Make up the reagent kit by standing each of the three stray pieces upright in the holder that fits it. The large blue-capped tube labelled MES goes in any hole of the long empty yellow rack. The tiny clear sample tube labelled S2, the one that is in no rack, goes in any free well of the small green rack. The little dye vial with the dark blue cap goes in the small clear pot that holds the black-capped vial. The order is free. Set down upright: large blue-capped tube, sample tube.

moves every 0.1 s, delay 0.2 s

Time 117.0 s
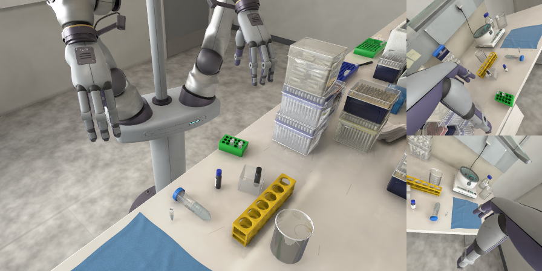C538 R451587382501600500535500406106t516488636i528615637m506616638r482616634 L534587439500600499464501593106t517512636i528385637m506384638r482384634

hold
Rm500498500
Rm500480500r501490502
Rm500458495r504459498
Rm500436476r506431479
Rm500441461r505431459
Rr503458464
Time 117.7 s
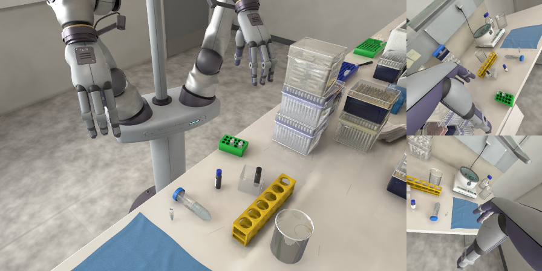C538 R451587382501600500535500406096t516488636i528615637m506585636r485590635 L534587439500600499464501593106t517512636i528385637m506384638r482384634

Rr501482473
Rr500495488
Ri500499500r500497492
R501501500500501500500t500506501i499494501 L503500503500499500500
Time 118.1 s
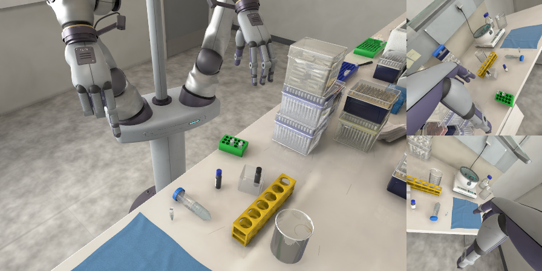C538 R451587382501600500535500406072t517488636i528615637m506537600r489532594 L534587439500600499464501593106t517512636i528385637m506384638r482384634

R502504499500504499500t500511501i499488501 L508501509500498500500
R504507499501507499500t500513501i499486501 L514502516500497501500
R506510499501509498500t500512500i499489500 L519502522500496501500
R508512499500512497500t500512500i499490500 L524502528500495501500
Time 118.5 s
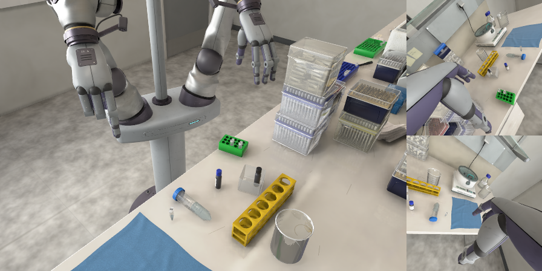C538 R451588382502600500531499405059t517496637i527606639m505537599r489531588 L537587442500600499462501593106t517512636i528385637m506384638r482384634

R510513499499514497500t500501500i500501500 L528503532500494501500
R512514499499514496500t500511500i499489500m500499497r500500498 L527504531500494501500
R513514500499514495500t500502500i500499500m500500499r500501500 L522503526500495501500
R514515500500514495500t500503500r500500501 L516502519501496501500
